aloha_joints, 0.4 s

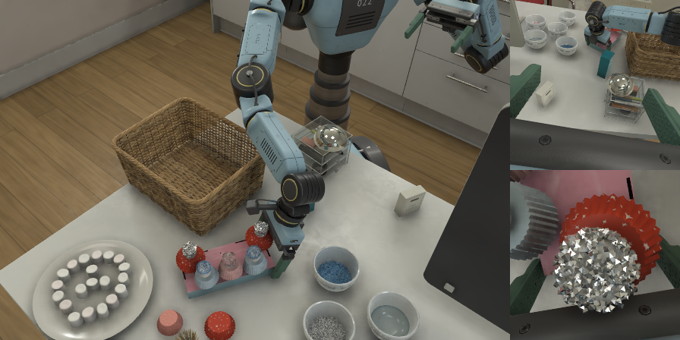R joints 71 36 -75 41 -124 84 100, 576 -487 17, -1 -37 -93, -100 5 0, 110. L joints 47 26 -23 140 -113 79 10, 365 28 346, 41 -85 -34, -91 -41 -8, 110. Torso joints 193. Camera 1140 -743 913, -65 26 -71, 37 93 0
[0.820, 0.453, -0.397, 2.436, -1.970, 1.385, 0.178, 1.00, 1.231, 0.628, -1.304, 0.722, -2.173, 1.459, 1.749, 1.00, 0.193]

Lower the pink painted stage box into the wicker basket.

[0.820, 0.453, -0.397, 2.436, -1.970, 1.385, 0.178, 1.00, 1.231, 0.624, -1.304, 0.716, -2.173, 1.457, 1.747, 0.96, 0.193]
